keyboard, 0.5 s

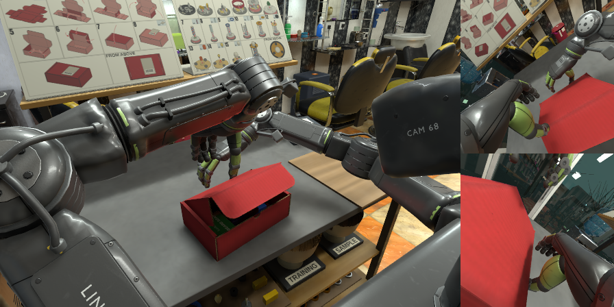R -45 435 615, -26 94 -22, -80 -34 -50, 67, tips 15 6 125, 21 88 125, 4 88 125, -13 88 122, -27 90 109. L -29 291 482, -4 100 5, 61 7 -79, 60, tips 15 -9 124, 21 -84 126, 3 -84 125, -12 -84 122, -27 -83 111. Base. Camera 1366, -2 49 87, 100 3 0

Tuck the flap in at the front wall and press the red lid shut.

R> d1 x1 L> d40 f1 w30 x1
